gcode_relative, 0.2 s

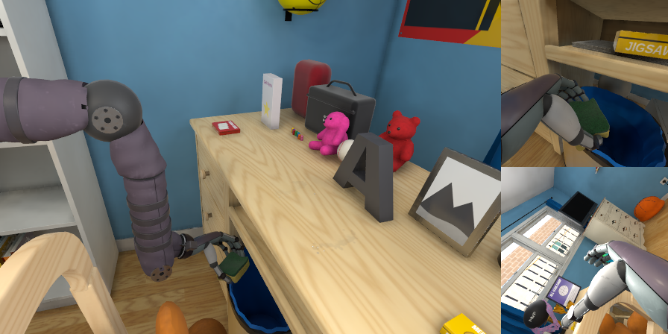R 541 28 995, 55 82 15, 83 -56 1, 114, tips 15 -24 137, 21 109 141, 4 109 141, -13 110 136, -28 111 118. L 394 671 512, 66 19 -72, 13 -98 -14, 71, tips 16 4 140, 21 -81 141, 4 -83 141, -12 -88 136, -28 -77 121. Camera 702 207 1146, -43 76 -49, 86 50 2

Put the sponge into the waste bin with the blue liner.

T2 G91 G1 X22.7 Y21.4 Z-15.8 A0.0 B0.0 C0.0 S55.9
